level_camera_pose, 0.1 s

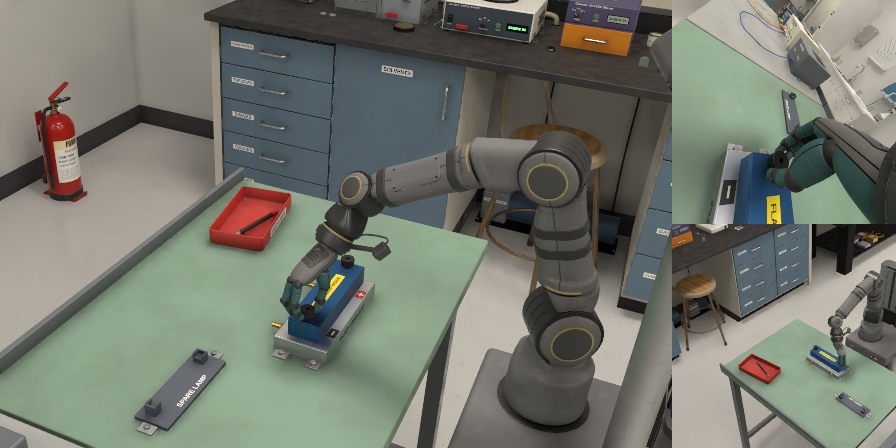R -9 760 1021, 1 100 1, -86 2 -51, 18, tips 13 25 104, 18 56 105, 4 55 105. Base. Camera 842, 3 50 86, 100 -5 0
R498690505501600501414502449018t500500500i500500500m500500500 B500500500

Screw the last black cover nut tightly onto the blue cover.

R498690505501600500400501496003t501516495i499490497m500496498
